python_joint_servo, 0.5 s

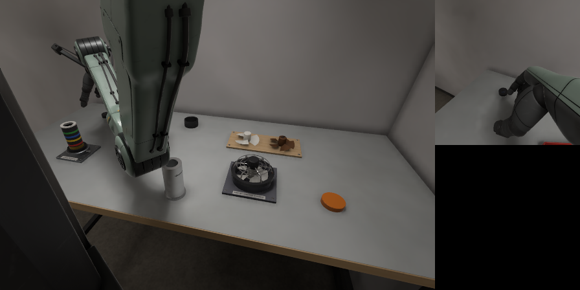R joints -80 22 103 -6 -78 53, 182 662 1012, -32 42 -85, 80 60 0, 48, tips 19 10 148, 20 101 150, 7 53 89, -13 48 80. Torso joints 686. Base. Camera -69 -213 1312, 62 57 -54, 69 -73 1
arm.servo_j([-1.393, 0.376, 1.798, -0.105, -1.361, 0.919])
arm.gripper.move(0.048)
arm.move_thumb(0.019, 0.010, 0.148)
arm.move_index(0.020, 0.101, 0.150)
arm.move_middle(0.007, 0.053, 0.089)
arm.move_ring(-0.013, 0.048, 0.080)
torso.move(0.686)
base.move(0.000, 0.000, 0.000)

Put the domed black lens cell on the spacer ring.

arm.servo_j([-1.287, 0.498, 1.403, -0.068, -1.060, 0.918])
arm.move_thumb(0.019, 0.010, 0.149)
arm.move_index(0.020, 0.102, 0.150)
arm.move_ring(-0.013, 0.048, 0.079)
